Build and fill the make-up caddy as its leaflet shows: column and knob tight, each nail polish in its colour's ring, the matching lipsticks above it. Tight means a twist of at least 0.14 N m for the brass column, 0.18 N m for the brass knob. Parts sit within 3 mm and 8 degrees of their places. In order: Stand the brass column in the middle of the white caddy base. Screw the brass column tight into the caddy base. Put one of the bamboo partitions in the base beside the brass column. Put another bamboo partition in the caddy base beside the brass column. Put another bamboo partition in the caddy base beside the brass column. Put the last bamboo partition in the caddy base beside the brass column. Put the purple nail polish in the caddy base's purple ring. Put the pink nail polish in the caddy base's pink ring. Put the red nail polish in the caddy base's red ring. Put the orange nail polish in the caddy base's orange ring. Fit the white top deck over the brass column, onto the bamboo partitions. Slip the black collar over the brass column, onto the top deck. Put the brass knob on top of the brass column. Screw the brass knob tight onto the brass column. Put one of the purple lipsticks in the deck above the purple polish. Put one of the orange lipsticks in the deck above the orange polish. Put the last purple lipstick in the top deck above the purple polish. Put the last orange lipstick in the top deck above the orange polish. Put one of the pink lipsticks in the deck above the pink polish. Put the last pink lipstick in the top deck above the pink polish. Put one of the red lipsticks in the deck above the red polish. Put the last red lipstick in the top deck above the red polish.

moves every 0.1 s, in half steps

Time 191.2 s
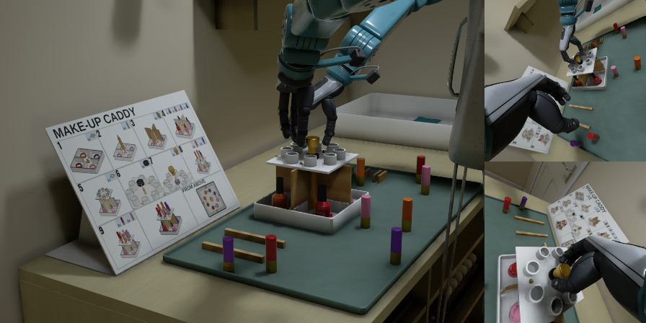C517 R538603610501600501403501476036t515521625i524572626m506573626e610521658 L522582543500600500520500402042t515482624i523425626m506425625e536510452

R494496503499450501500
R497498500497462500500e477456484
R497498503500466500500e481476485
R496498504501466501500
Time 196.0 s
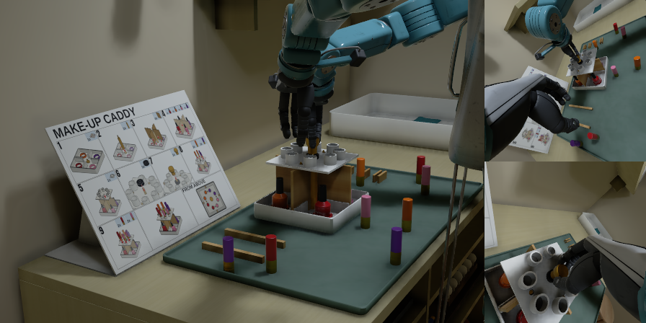C517 R538603611500600500525500597022t514526624i524563626m506562625e593542621 L523582543500600500520500402042t515482624i523425626m506425625e536510452

R499498496500534500500
R497500497500512500500
R497500497
hold
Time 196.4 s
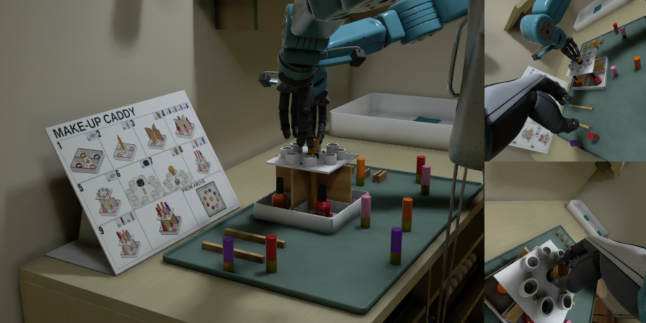C517 R538603611500600500540500592022t515526624i524563626m507562625e592541617 L523582543500600500520500402042t515482624i523425626m506425625e536510452

Rt503511498i498492498m499495498
Rt501503499i499498499m500498499
R494500497t500499500i500501500m500501500
R496500498500498500500t500498500i500501500m500501500
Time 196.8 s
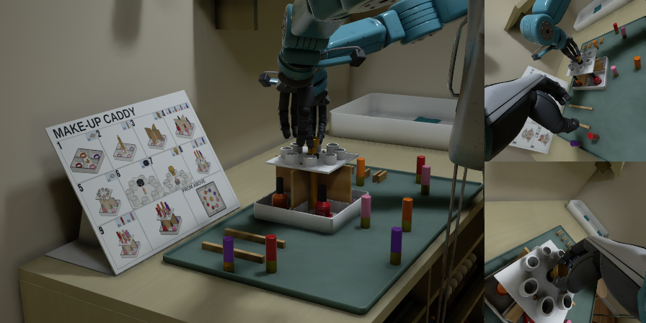C517 R538603611500600500540500592023t515526624i524564626m506563626e592541617 L522582543500600500520500402042t515482624i523425626m506425625e536510452

R497500497499490501500t500498500i500501500m500502500e498496510
R497500497499466501500t500497500i500502500m500502500
R497500500500438500500t500494500i500507499m501508499
R500500500500414500500t500496500i500509499m500508499
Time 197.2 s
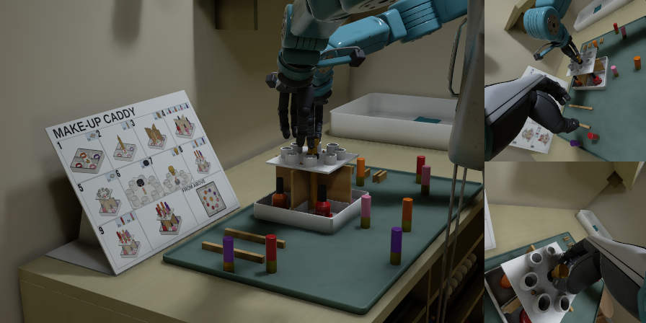C517 R537603611500600500516500599031t515522624i524568626m506568626e593541623 L522583543500600500520500402042t515482624i523425626m506425625e536510452

R500500500500400500500t500499500i499506499m500507499
R500502500500394500500i500501500m500502500
R501502499499392499500i500499500m500499500
R501500499499392499500
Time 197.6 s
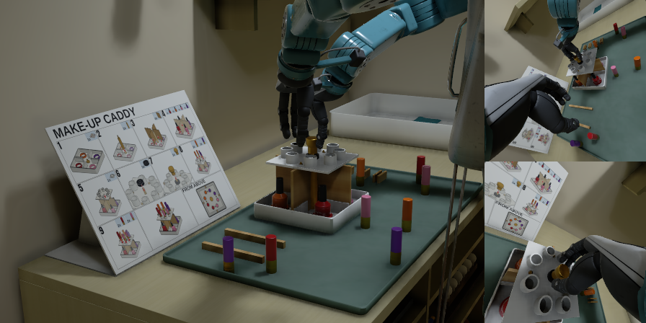C517 R537603610500600500442500582037t515521624i524573626m507573625e601538642 L522583543500600500520500402042t515482624i523425626m506425625e536510452

R500498500500392500500i500499500
R501500501500392500500e547460568
R501500501499392499500
R499500501499394499500e524446541
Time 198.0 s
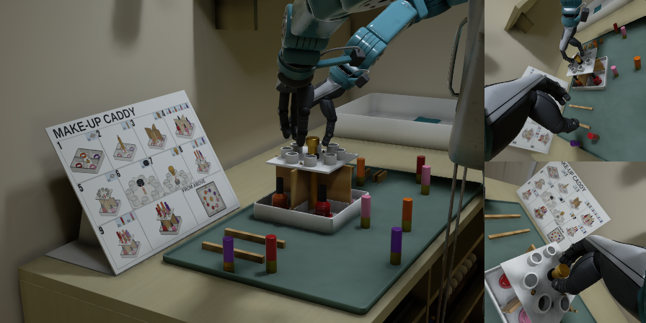C517 R538603610500600501401500514036t515521624i524572626m506572625e610530656 L522582543500600500520500402042t515482624i523425626m506425625e536510452

R499500501497400500500
R496498501497424500500
R496496501497448500500
R497498500497460500500
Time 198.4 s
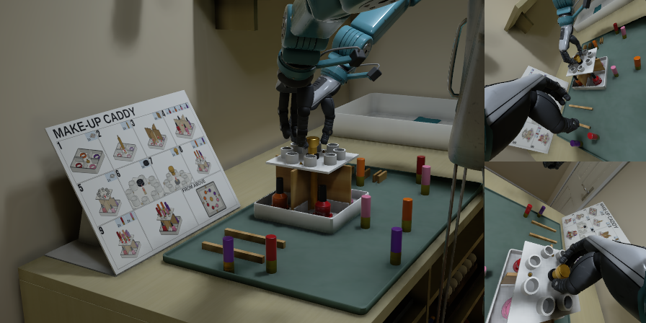C517 R538603610500600501410501456036t515521624i524572626m506572625e609518658 L522582543500600500520500402042t515482624i523425626m506425625e536510452

R496498504500462500500e482474487
R496500504501462501500
R497500500500456500500e518562508
R501500499499446499500e525590504
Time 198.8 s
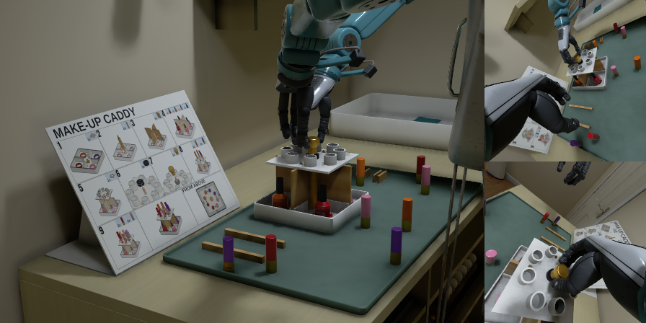C517 R537603610500600501427500432036t515521624i524572626m506572625e609520657 L522583543500600500520500402042t515482624i523425626m506425625e536510452

R503500500500438500500e513586488
R501502501500430500500
R499502501501414499500
R499500499500404500500
